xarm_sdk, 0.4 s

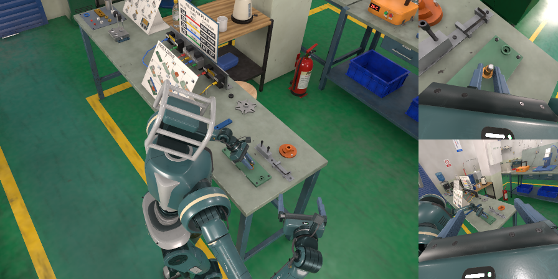R 315 -352 495, 44 89 -13, 89 -45 -1, 110. L 435 139 37, 49 -52 -70, -73 -69 0, 23. Base. Camera -195 -826 1467, 26 62 -74, 93 -37 1
right.set_servo_cartesian([315.4, -352.3, 494.7, -176.0, -82.6, 59.3])
right.set_gripper_position(850)
left.set_servo_cartesian([434.9, 139.3, 37.4, -179.8, -45.3, -46.9])
left.set_gripper_position(178)
base.move(0.0, 0.0, 0.0)

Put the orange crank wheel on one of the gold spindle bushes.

right.set_servo_cartesian([315.6, -352.2, 494.7, -175.9, -82.6, 59.2])
left.set_servo_cartesian([437.8, 138.5, 56.1, -179.8, -45.2, -46.3])
left.set_gripper_position(231)
